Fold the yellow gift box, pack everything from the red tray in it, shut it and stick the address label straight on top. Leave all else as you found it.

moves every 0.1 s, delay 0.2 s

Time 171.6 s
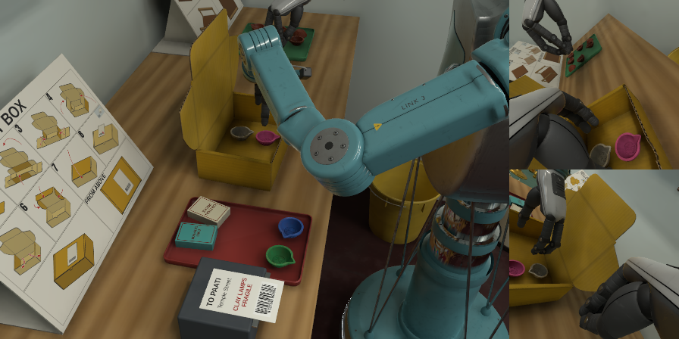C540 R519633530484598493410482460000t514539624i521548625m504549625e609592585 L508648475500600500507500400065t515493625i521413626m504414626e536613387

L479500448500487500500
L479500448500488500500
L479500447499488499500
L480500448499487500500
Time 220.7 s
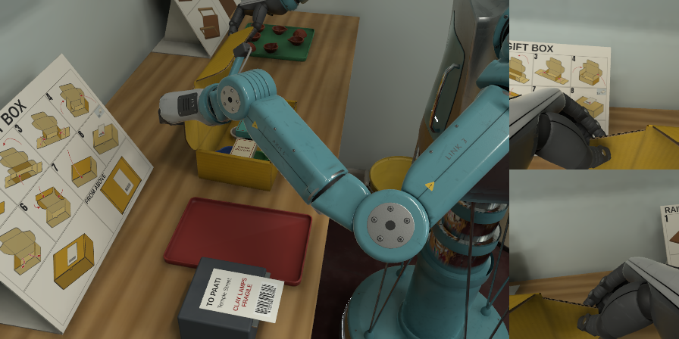C540 R495629523457571444421500561005t515537625i521557625m504556626e595597578 L472629444494571570600500509004t515464625i521444625m504445626e549620363

R509501496500508499500i500495500e499502499 L510502499500492500500t501488496i499506497m500507497
R517502492500514500500t501512497i500494497m500496498 L519502498500486500500t502475490i499512493m500510496
R519502489500518500500t502523491i499488493m500492496 L523502499500482500500t504467484i498516490m501513494e513515505
R518503487500519500500t504531485i499484490m501488494 L521502501500481500500t505470486m501513494
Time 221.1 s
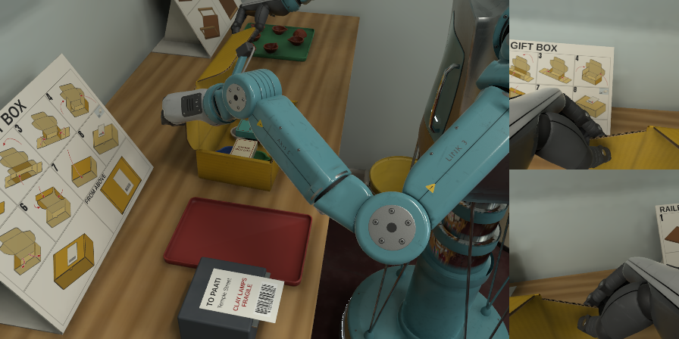C540 R497630522453571447425500567003t515536624i521552626m504556626e595598578 L475630444488571570599500517000t515463624i521450624m504445625e552624364

R515503486500519500500t504528486 L519503504500482500500i498515492m501514493
R513503484500518500500t505526487i499483491m501487493 L519503508500482499500
R511504480500518500500t506525488 L520504512501482499500
R509504476500517500500i500481491m500487494 L520504516501482499500
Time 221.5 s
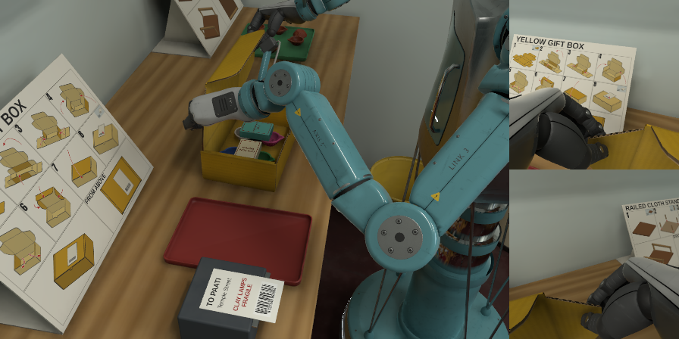C540 R504630518440571462446499584000t513542622i519552624m505556625e589605572 L482630443469571564590501543000t514460623i521450624m503445626e556630369

R506504473500516499500e470516464 L518505520500484499500
R503505472500514499500m500491496e471513463 L517506522500486500500i500518491m501510495
R504508476500510501500 L516509518500490501500m501507497
R507513481501505503500t501527487i498481491m500495498 L516513512501495503500
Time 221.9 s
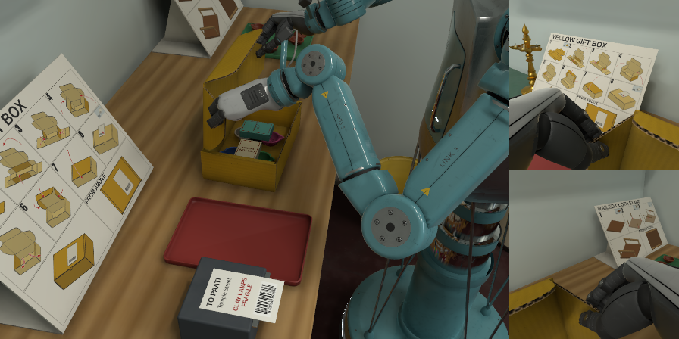C540 R508631511432570478469499595000t517540623i521553625m505552624e578612558 L490631448454570555577500564000t517460624i519448624m504450624e559636383

R510517485501501505500e505518488 L516518506501499504500t500471486i499518492e515508495
R512521488501498506500e514522492 L516522503502501505500
R511524490502497507500e520525494 L514525502502502507500
R511526492503497508500t500528486m500494496e523525495 L513525502503503509500
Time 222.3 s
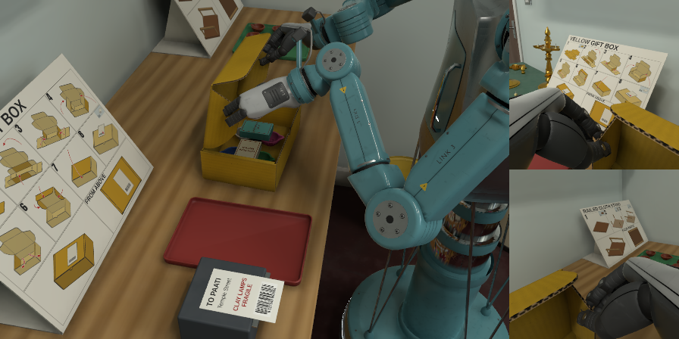C540 R512634506425565486479496598000t519540623i523555625m505551624e579619553 L496634450444566551570504571000t519460624i522446625m504450624e564639383

R509526493503497509500e525523495 L511525502503503510500t496471486m501504498
R508525494503497510500e526521496 L510525502503504510500
R507525495503497511500e526519496 L508524502503504511500
R506523496504497510500e524516496 L507523502502503510500
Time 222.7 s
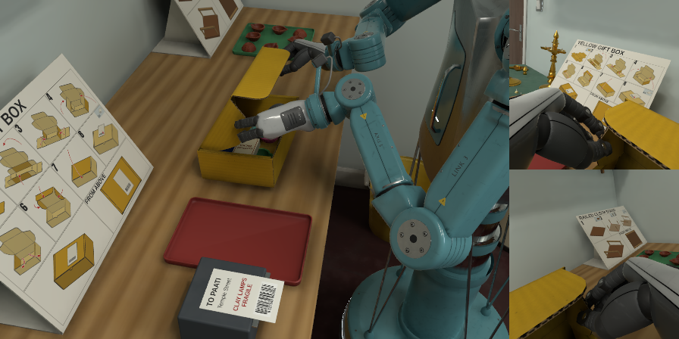C540 R516642504416554489480488597000t519540623i523555625m505551623e589628550 L500641448434554553568512572000t520460624i525446625m504451624e574642375

R503516497503497505500e515510498 L505516502501503506500
R500509497501497501500
hold
R498505498 Lt496471485i495520490
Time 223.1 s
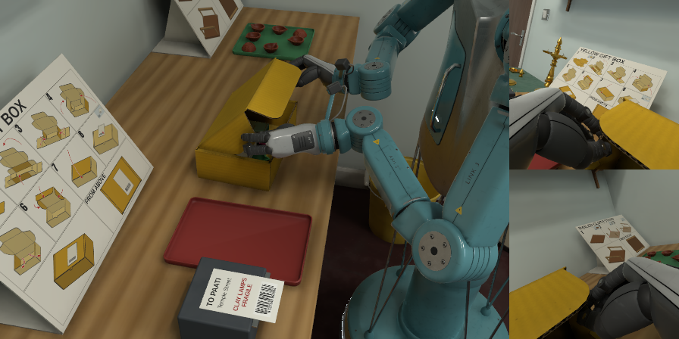C540 R519647504410543491481482596000t520540623i523555625m505551623e595633549 L503647447428542556567518572000t519461624i525446625m505450624e579643372

hold
R498504498t500515494i498490496m500498499 Lt496471485i496523488
R498502498t500501500i500500501m500501500e503501500
R498501498t500499500i500501500e504502499
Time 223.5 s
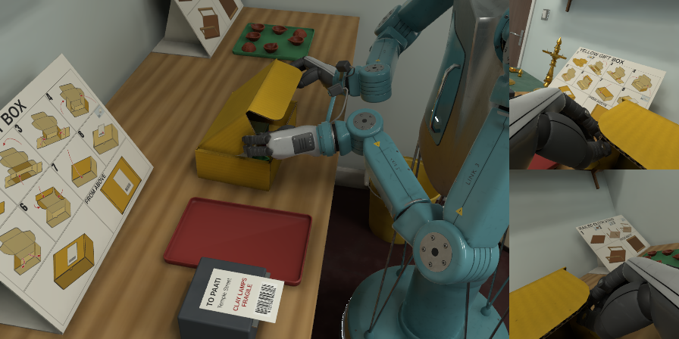C540 R519647504410542490481482596000t519540624i523555625m505550623e596633549 L503647448429543556567518572000t518460624i520446625m505449624e579643372

Rt500499500i500501500m500502500
Rt500498499i500501499m500503500
Rt500498499i500502499m500503500
R503502500t498491500i500509499m500510501 Lt496472485i499522489
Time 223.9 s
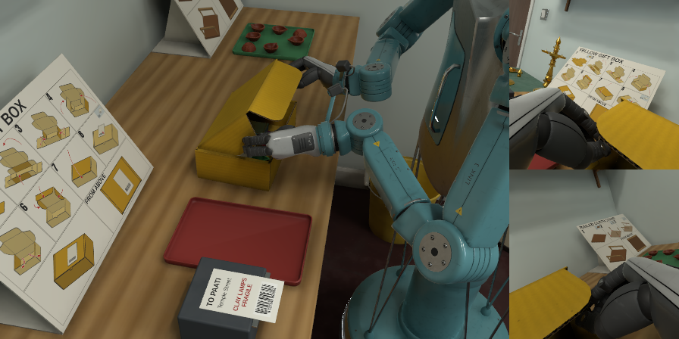C540 R519647504410543489480482596002t520537624i523557626m505552623e597634549 L503647448429543556567518572000t518460624i520446625m505449624e579642372

R512504501t497486501i499516499m500516502e516506500
R519506503t496482501i499522499m499520502e526509501
R522506507t497481500i498519500m499520501e529508503 Lt495471486i498521490m500504498
R519503514500500499500t498481500i499516501m499520500e530504509
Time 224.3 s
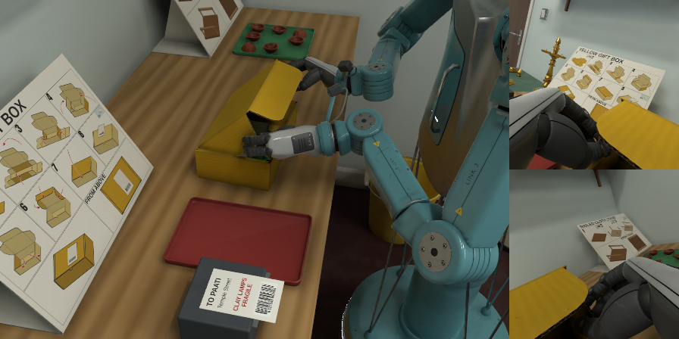C540 R522649504411544489479482596024t518527624i523569625m505565625e602636549 L503647448429543556567518572000t518461624i521447625m505450624e579642372

R515499523500499499500t499481500i499514501m500519500e533499515
R509494525500497495500t500481500i500515500m500519500e526492521
R503489521501493488500t500485500i500513500m500515500
R496484515502489482500
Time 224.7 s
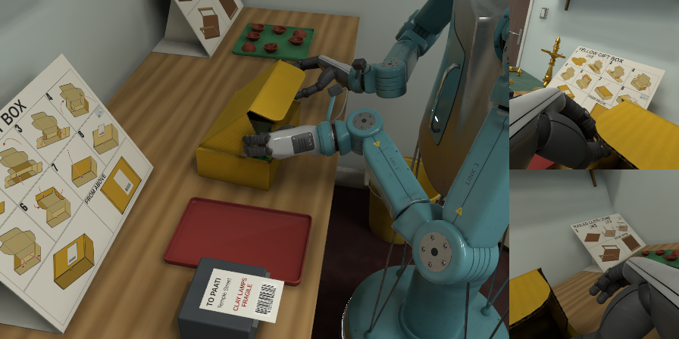C540 R529649511412545488478482596071t515504625i521590626m504590625e615635555 L503647448429543556568518571000t518461624i521447625m504450624e579642372

R492482512502487478500
R491481510503486477500 Lt494471485i498521489
R490480507503485478500
R488479504504483480500e476470519
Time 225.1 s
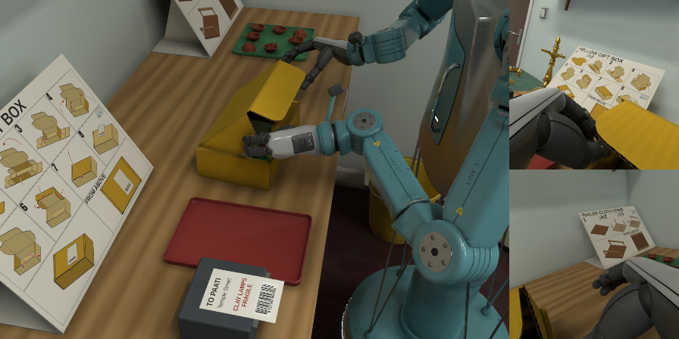C540 R528643517430567477459489590094t515492624i521601625m504601625e611626566 L503647448429543556568518571000t518461624i521447625m504450624e579642372

R487478501505481482500e474470515
R485478498506480484500e472469512
R485478496507479485500e471470508
R484478493507479485500
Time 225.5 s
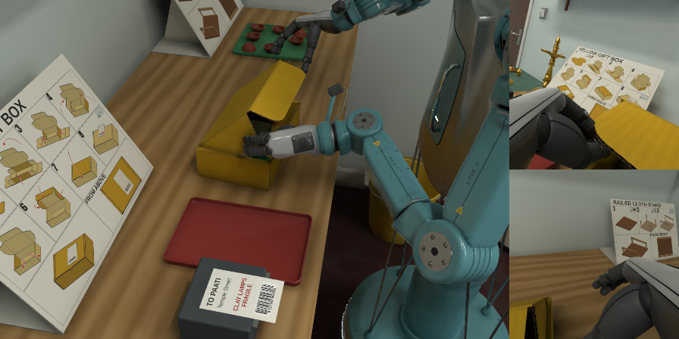C540 R524635518458585468436497577094t515492624i521601626m504601625e600614572 L503647448429543556568518571000t517461624i520447625m504450624e579642372

R484480488507480485500
R484485480507481485500
R485491469507483486500 Lt493471485i499522489m500503499
R486497459507486487500
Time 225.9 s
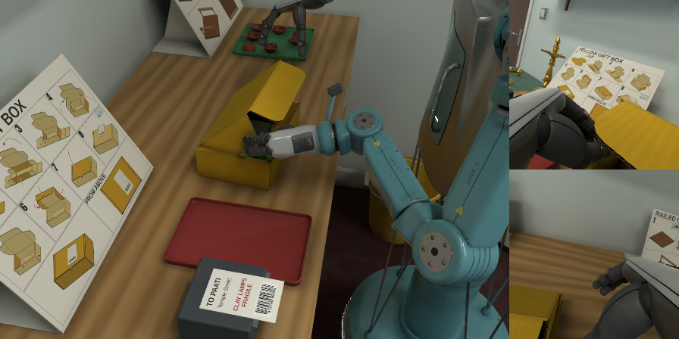C540 R519627514486594469417506555094t515492624i521601626m504601625e585605569 L503647448429543556568518571000t517461624i520447625m504450624e579642372

R486501451508487487500e452488458
R486503448508488487500e454478456 Li499520490
R487503448508489487500e459471456
R489506455507490490500e469474459 Li499521489
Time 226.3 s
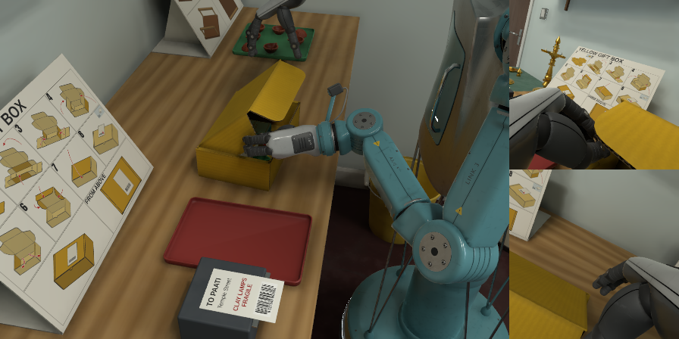C540 R514626496511597479409519538094t515492624i521601626m504601625e566599553 L503647448429543556568518572000t517461624i520447625m504450624e579643372

R491510466505492493500e481488467
R494515479503495497500e491499478
R497520491502498500500
R499518498
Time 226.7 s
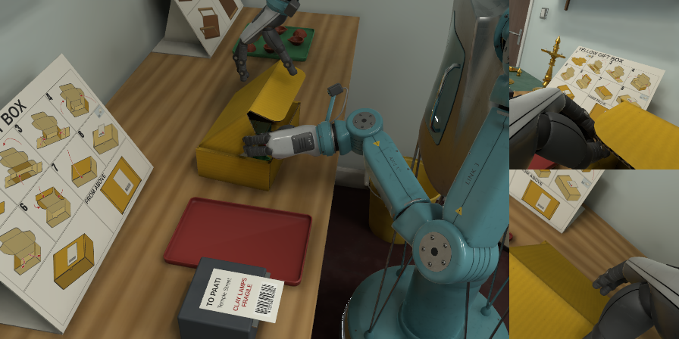C540 R510629480527596491408528528094t515492624i521601626m504601625e556592538 L503647448429543556568518571000t517461624i520447625m504450625e579642372

hold
hold
Lt492471484
R500500500
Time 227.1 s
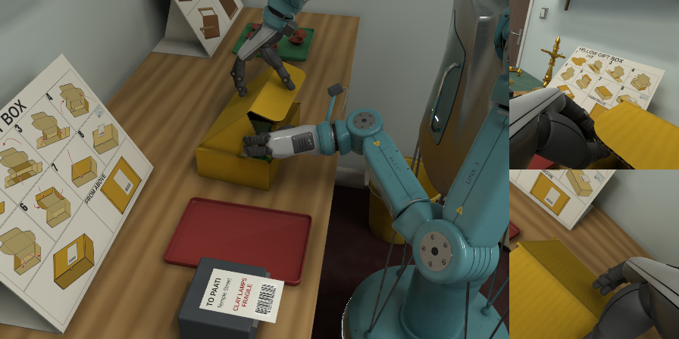C540 R510634478526596492408527527094t515492624i521601626m504601625e557595538 L503647448429543556568518571000t516460624i520447625m504450625e579642372

Lt497478490i499516492m500502499
L500502501t497492497i500506498m500501500
L500501501t501500500i501499500m500499500
Lt501501500i503498501m500499500
Lt500501500i501498500m500498500
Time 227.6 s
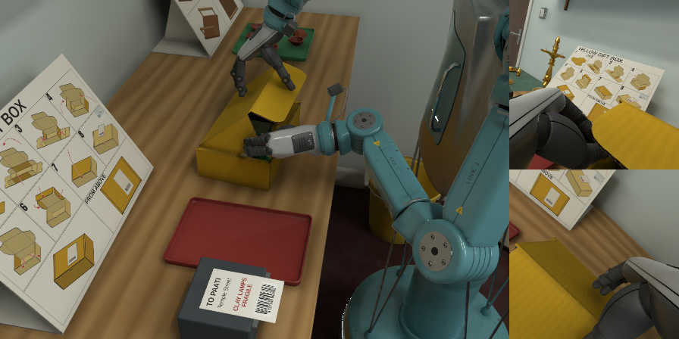C540 R510634478526596492408527527094t515492624i521601626m504601625e557595538 L503647448430543556568518571000t516462624i519446625m504449625e579642372

Lt499502500i501498500m500497500
L500501500t499505500i501494500m500492500
L506503495t499509500i501489500m500488500
L512505489i501489500
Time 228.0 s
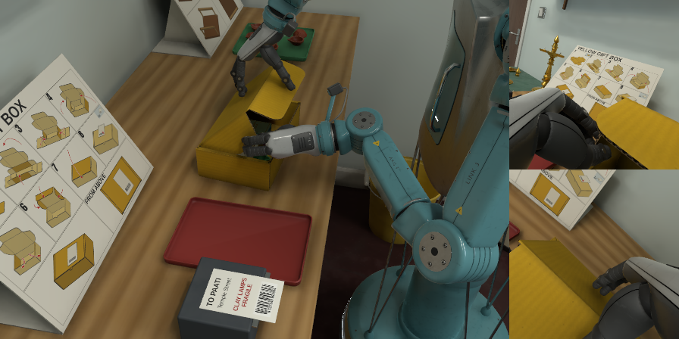C540 R510634478526596492408527527094t515492624i521601626m504601625e557595538 L503648448430544557569518571005t516464624i520442625m504446625e578642372

L515505485t499505500i500495500
L512505482i500500501m500497500
L505502476
Rt500501500 L498498472499501499500e499486470
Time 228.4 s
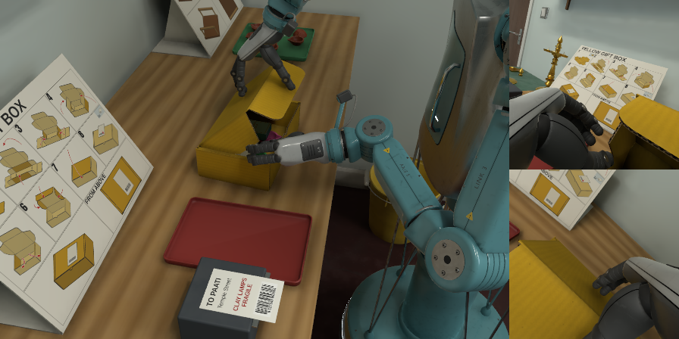C540 R510634478526596492408527527094t515492624i521601626m504601625e557595538 L508649443430544557569518570022t515472624i521433625m504436625e583641366

L493495478495506495500m500500501e488481470
L490493487490510491500e480478474
L489492495487514489500e474476479
L489492499486516488500e470474484
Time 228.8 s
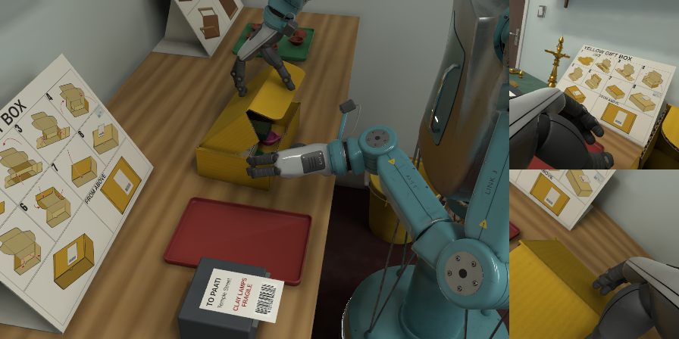C540 R510634478526596492408527527094t515492624i521601626m504601625e557595538 L506648434438552558575518564022t515472624i521434626m504435626e580634354

L488492501485516487500
L488492501485516486500
L489494503486518487500
L488495505487519489500
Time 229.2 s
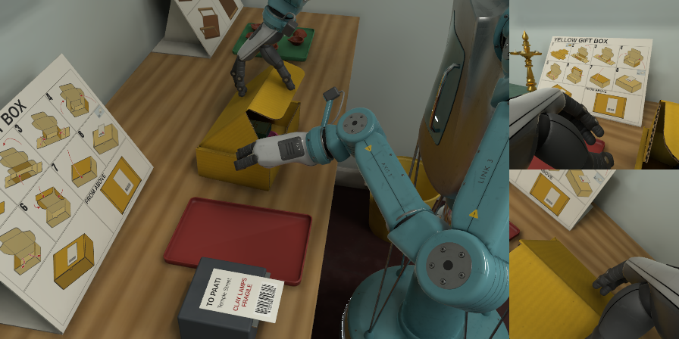C540 R510634478526596492408527527094t515492624i521601626m504601625e557595538 L502646434463574556590514542022t515472624i521434626m504435626e567623349

L488498509488521492500
L488501512490523494500
L487503514492524495500
Rt499501500 L487504515493524496500
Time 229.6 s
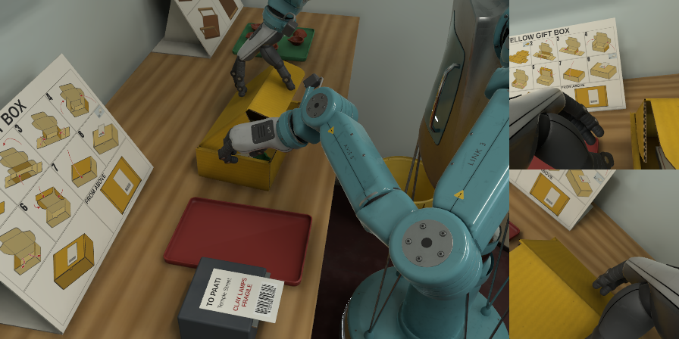C540 R510634478526596492408527527094t515492624i521601626m504601625e557595538 L498646437489586549599507511022t515472624i521434626m504435626e557614348

L487505516493524497500
L488504515494523497500
L492502510496515498500
Le494494503
